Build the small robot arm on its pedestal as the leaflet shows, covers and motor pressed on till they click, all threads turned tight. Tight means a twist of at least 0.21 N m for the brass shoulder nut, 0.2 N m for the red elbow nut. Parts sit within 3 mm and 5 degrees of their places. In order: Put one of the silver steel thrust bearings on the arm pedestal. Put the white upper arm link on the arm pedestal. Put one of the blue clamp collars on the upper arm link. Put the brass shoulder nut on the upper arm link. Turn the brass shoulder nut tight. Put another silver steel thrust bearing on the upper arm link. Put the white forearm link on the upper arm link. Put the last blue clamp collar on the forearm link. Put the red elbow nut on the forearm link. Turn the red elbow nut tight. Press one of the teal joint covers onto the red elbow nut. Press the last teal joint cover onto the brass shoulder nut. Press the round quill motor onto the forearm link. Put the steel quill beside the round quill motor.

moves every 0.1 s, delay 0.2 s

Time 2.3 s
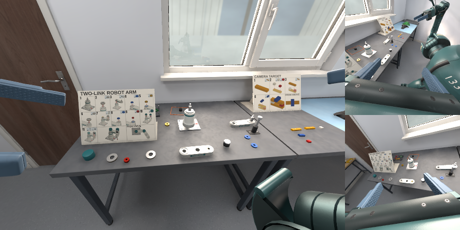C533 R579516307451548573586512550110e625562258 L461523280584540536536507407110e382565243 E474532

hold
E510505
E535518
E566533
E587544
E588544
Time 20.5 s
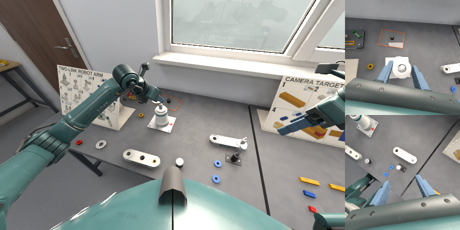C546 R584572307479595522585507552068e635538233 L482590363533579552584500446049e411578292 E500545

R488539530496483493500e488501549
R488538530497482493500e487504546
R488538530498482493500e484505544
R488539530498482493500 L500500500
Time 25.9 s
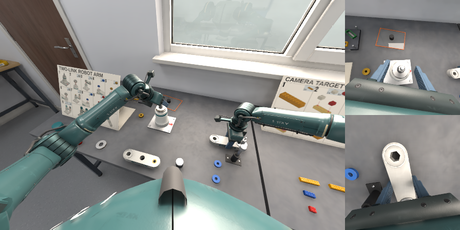C546 R570636334500600500524500597049e617553281 L485600369533578552584500446066e414581292 E500545

L505470494500508501500
R500499500 L511465487500511501500
R500494500 L520474475500514500500
R499486500 L528490465499515500500e506503501
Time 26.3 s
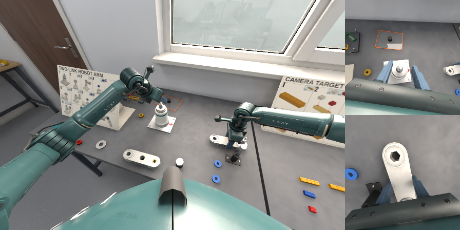C546 R570636334500600500524500597049e617553281 L486593368536579550581500441050e414577294 E500545

R494475503 L531507461499514501500
R487467507500501500500 L531518462500512501500
R474466513e488486517 L530524462500510500500
R464470517500501500500 L529525463499510500500
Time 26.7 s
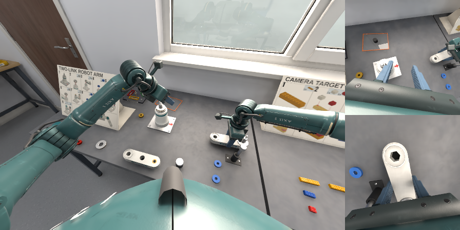C546 R568629335500600500524500597049e617550282 L498589353546580540565501424050e417579295 E500545

R458472519500502499500 L529525463499510500500
R457472519 L530524463500510500500
R458472520501501500500 L529524462500510500500
R458473520 L529525462500510500500
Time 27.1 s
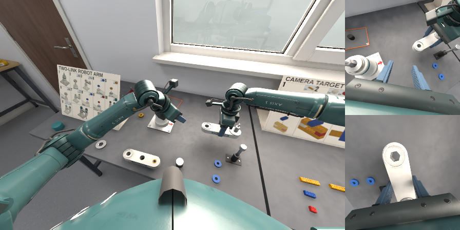C546 R555617341500600500526500597049e609546290 L510598338550580533555500416050e420584292 E500545

R458473520501501500500 L529525463500510500500
R458472520501502500500 L529525462499510501500
R458472520 L529524462499510501500
R458473519500501500500 L529524462500510500500
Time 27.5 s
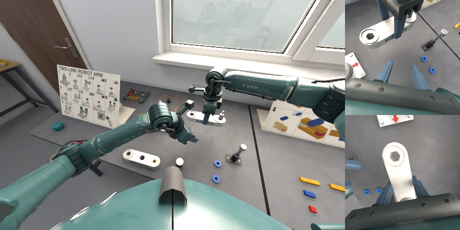C546 R536605349500600500527500596049e595542301 L523609322555580525541501409050e425590289 E500545

R461474518500501500500 L528524463500510500500
R465476516501501500500 L528524463500510500500
R474482513501501500500 L527523465500510500500
R482488508 L523520469500508500500
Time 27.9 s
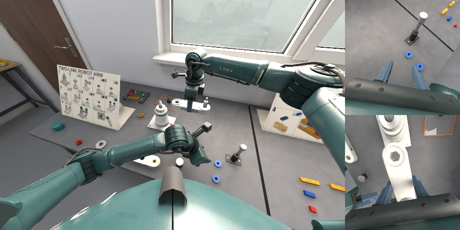C546 R518594357500600499529501596049e576538308 L535619306557581516527500404050e433596285 E500545

R491494504 L518515477500506501500
L512509485500504501500
L506504492
R500499500
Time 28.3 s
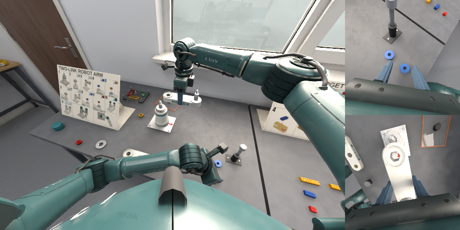C546 R510589361500600500530500595049e566535310 L545628292558581509515501401050e441599282 E500545

hold
hold
hold
R493500502
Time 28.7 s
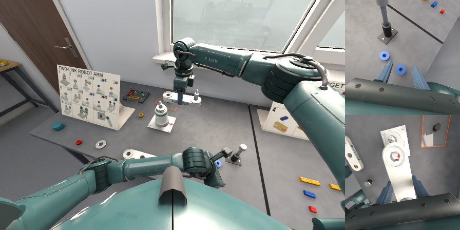C546 R510588361500600500530500595049e566535310 L547629290558581508513501401050e442600281 E500545

R485501504
R480504504
R480506504501500500500
R484506503
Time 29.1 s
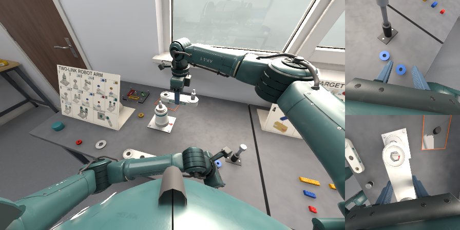C546 R505589362500600500530500595049e562535311 L547629290558581508513501401050e442600281 E500545

R489505502
R495507501
R498509500
R500509500
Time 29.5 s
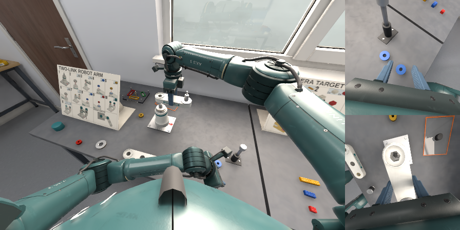C546 R499592363500600500530500595049e555537311 L547629290558581508513501401050e442600281 E500545

R500508500
R500506500
R500503500
R500501500
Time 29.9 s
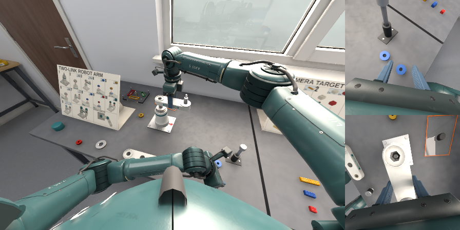C546 R499596363500600501530500595049e554539311 L547629290558581508513501401050e442600281 E500545

hold
hold
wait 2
R501501499
R501503499
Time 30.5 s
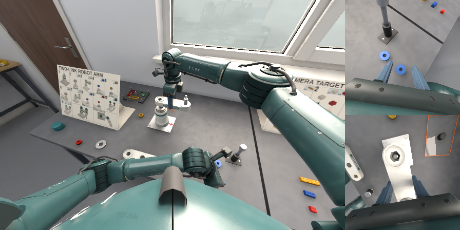C546 R499597363500600501530500595049e554540311 L547629290558581508513501401050e442600281 E500545

R501504499
R500503500500499501500
R499504500
R500504500500500500500
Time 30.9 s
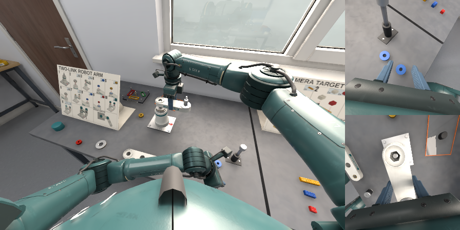C546 R499599363500600501530500595049e555540311 L547629290558581508513501401050e442600281 E500545

R500505499
R500504500
R500504500
R500504500
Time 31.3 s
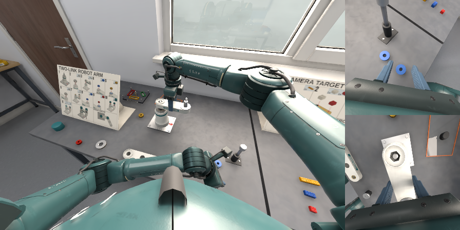C546 R499601363499600501530500595049e555541311 L547629290558581508513501401050e442600281 E500545

R500504500
R500504500
R500504500
R500503500
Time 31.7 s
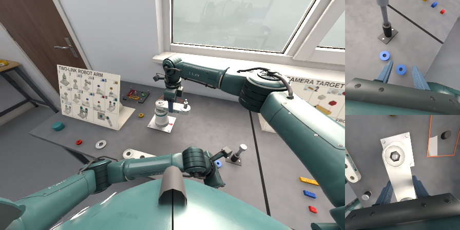C546 R499603363499600501530500595049e555543311 L547629290558581508513501401050e442600281 E500545

hold
hold
R500499500500500500500
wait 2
L500500500
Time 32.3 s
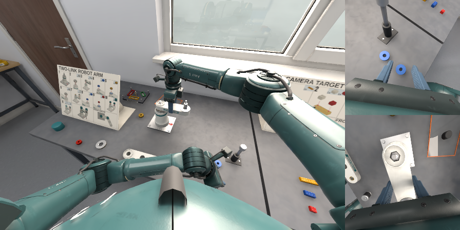C546 R499604363498600500530500595049e555543311 L547629290558581508513501401050e442600281 E500545

R500500500500500500516 L500504500
L499512499499501499500
L499517499
L500514500
R500498500 L500510500
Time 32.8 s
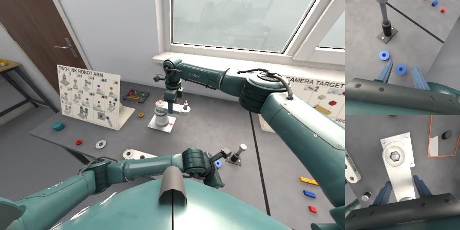C546 R499604363498600500530500595063e555543311 L547631290558581508513500401050e441600281 E500545

R500493500500500499500 L500506500
R500488500 L500503500500500500471
R500482500
R500480500
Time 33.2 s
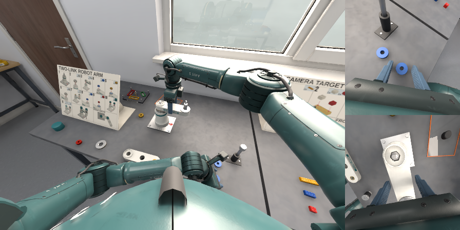C546 R499603363499600500530500595065e555543311 L547636290559581507513500401050e440601279 E500545

R500485499
R500491499
R500496500
hold
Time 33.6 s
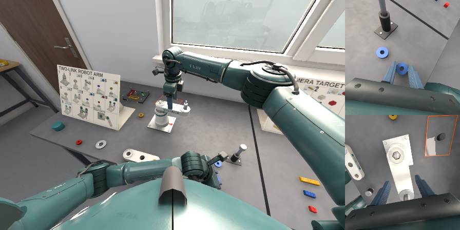C546 R499595363499600501530500595065e555539311 L547636290559581507513500401031e441601279 E500545

hold
hold
R500491500501501501485
R501480499501503502500
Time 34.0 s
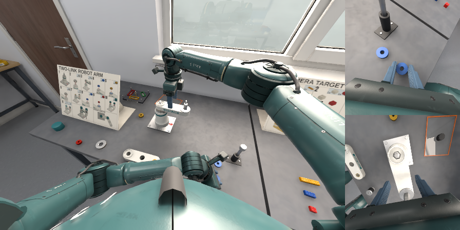C546 R499594363499600500530500595065e555538311 L547636290559581507513500401031e441601279 E500545

R505468494501507503500
R511464487502510505500
R521474476502512506500
R529491466502512507500
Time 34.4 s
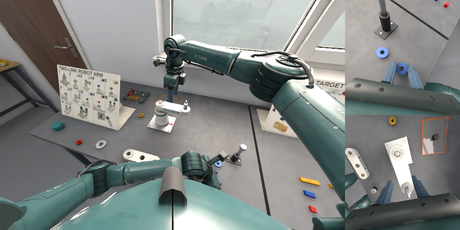C546 R501582360495600503539499592050e563533310 L547636290559581507513500401031e441601279 E500545

R533507461502510507500
R533517461502508506500
R532522462502508505500
R532524462502508505500
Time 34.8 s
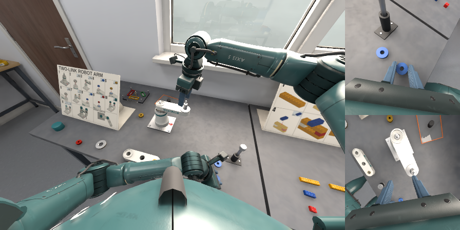C546 R513581347487599509551499586050e583533306 L547636290559581507513500401031e440601279 E500545

R532523462502507505500
R532522462502507505500
R532522463503507505500
R532523463503507505500
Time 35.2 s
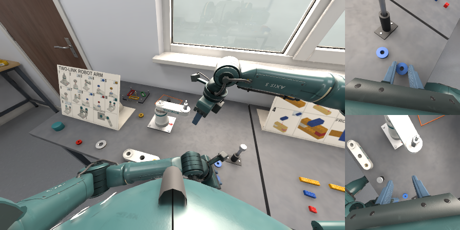C546 R527591331481597515561499579050e605539295 L547636290559581507513500401031e440601279 E500545

R530526465503507505500
R528529468504507505500
R524535472505508505500
R519541478505508505500
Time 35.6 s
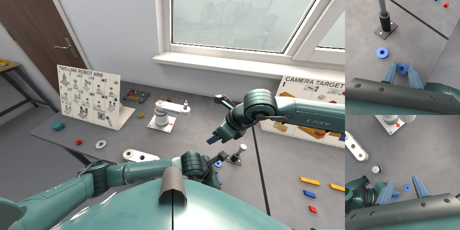C546 R541602316476594523570500572050e622544276 L547636290559581507513500401031e440601279 E500545

R512544486505507505500
R510549491504506503500
R509553494504504500500e499515496
R501499502499500499500 L501501501500500501500
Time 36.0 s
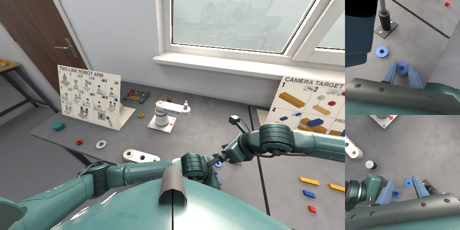C546 R547614309469589532577504563050e630549260 L547638291559580508513500401031e441602280 E500545

hold
hold
L500501500
hold
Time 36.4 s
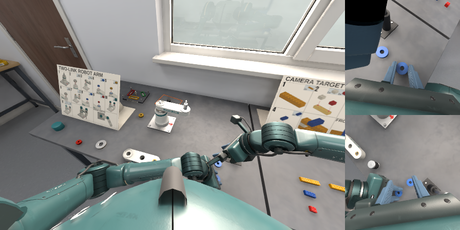C546 R547612309467590529577508563050e630548258 L547637290559580508513500401031e440602279 E500545

R501500504502501499500
R501495509503504499500
R503485519504507499500
R506475527503510499500
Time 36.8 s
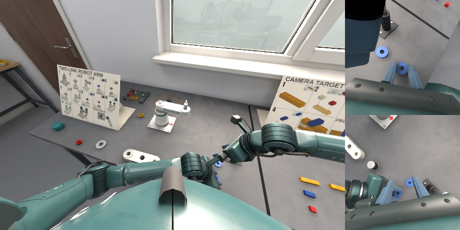C546 R547612309468590531578506562050e630548258 L547637290559580507513499401031e440602279 E500545

R511470532503513499509
R517470535503515499500
R523473537503516499500 L500498500
R529477538504516499500 L500492500
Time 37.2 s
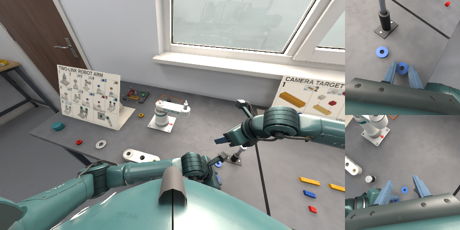C546 R551601321475588540587503549059e630546261 L547637290558581508513500401031e441602279 E500545

R532480537504515499500e500492501 L498482503500498500500
R533481536503515499500e499493503 L494473508500494500500
R532482535503514499500e498493506 L485471517500491500500
R530485532503513498500 L476474527500490500500
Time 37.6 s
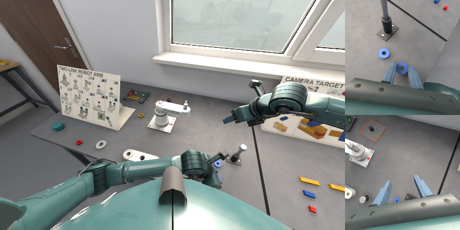C546 R563592337486586549596500527059e629544262 L546632291558581509515500401031e441601280 E500545

R524487526503510498500 L470477534500489500500
R516490518502507499500 L468477536500489500500
R510494510501504500500 L468479536500489500500
R504498504501502500500 L468479536500489500500
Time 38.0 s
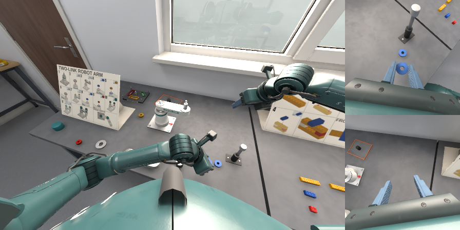C546 R575585349497585553599498510059e628541264 L535620303556581518531500405031e435598283 E500545

R501500501 L468479536500489500500
L467478536500489500500
L467479537500488501500
L468479536500488501500
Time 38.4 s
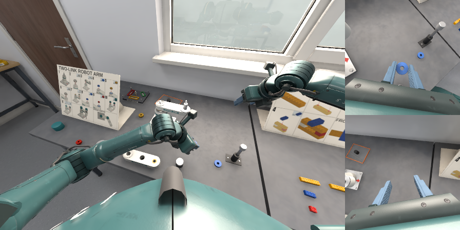C546 R577584351498584554600498507059e628541265 L521611319552581527546500411031e425593286 E500545

L467479536500489500500
L467479536500489500500
L467479536500489500500
L468479536500489500500
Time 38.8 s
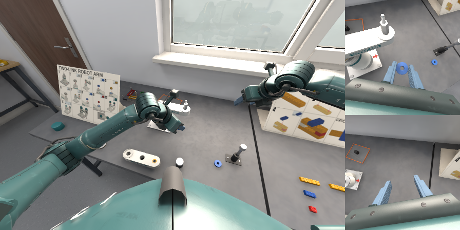C546 R577584351498584554600498507059e628541265 L506601335547581535561500420031e418587289 E500545

L468479535500489500500
L467478535500489500500
L468481534500489500500
L471488531500489501500
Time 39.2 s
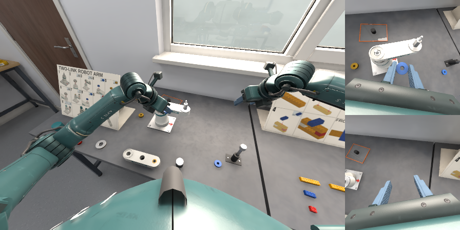C546 R577584351498584554600498507059e628541265 L492592351540581543573500432031e413580292 E500545

L478498524500490501500
L489508512501492500500
L496511504501495500500
hold
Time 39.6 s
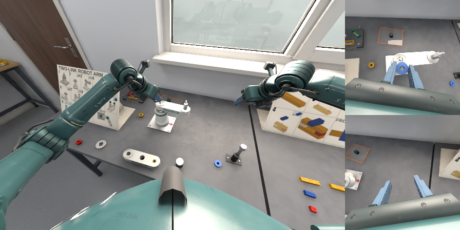C546 R577584351498584554600498507059e628541265 L481589362532581548583500445031e410576293 E500545

L500502500
hold
hold
hold
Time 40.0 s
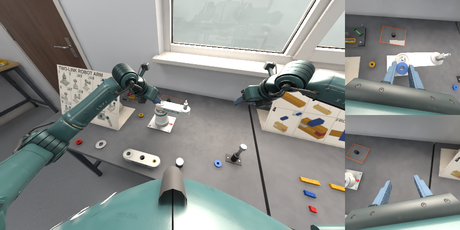C546 R577584351498584554600498507059e628541265 L481591363531581549584500446031e410577293 E500545

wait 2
L503500505
L506501509
R500500500 L509503512
L509504513
L507504510
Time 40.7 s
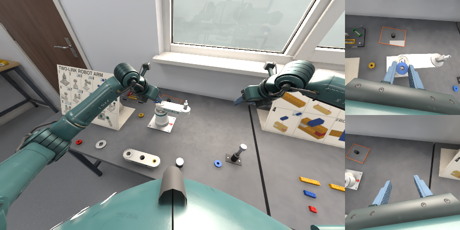C546 R577584351498584554600498507059e628541265 L482591365531581549584500446031e412576294 E500545

L504504506
L502504503
L501506502
L500508501
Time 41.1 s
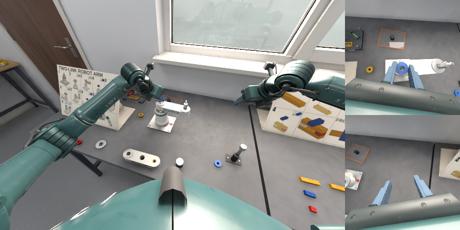C546 R577584351498584554600498507059e628541265 L485593369531581549584501446031e416576296 E500545

L500509500
L500508500
L500507500
L500503500
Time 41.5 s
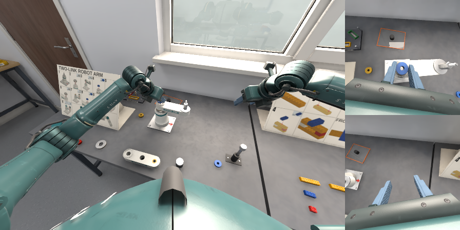C546 R576584351498584554600498507059e628541265 L485596369531581549584501446031e416577295 E500545

hold
hold
R494497493500498500491 L500500500499500500510
R486495485499496500500 L500500500500500500504
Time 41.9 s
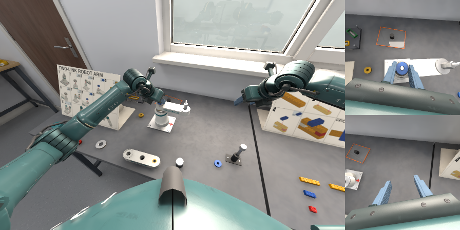C546 R577584351498584554600498507059e628541265 L485598369531581549584501446031e416578295 E500545

R475496476499493500500
R465501470499490499500 L497499501500500500500
R461513469498489499500 L500494500
R460525472498489500500 L500487500500500500515
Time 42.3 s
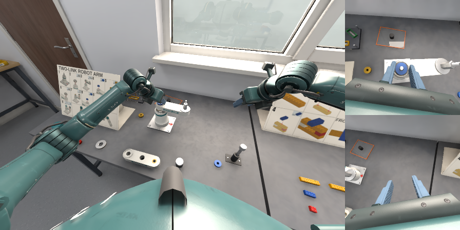C546 R570582345495584553599498514050e628541264 L485598369531581549584501446035e416578295 E500545

R462534475498489500500 L500475500500498500500
R464538477498488500500 L498464501500496500500
R470542476498488500500 L494456503500494500500
R478544474499488500500e496514503 L487459505499491500500
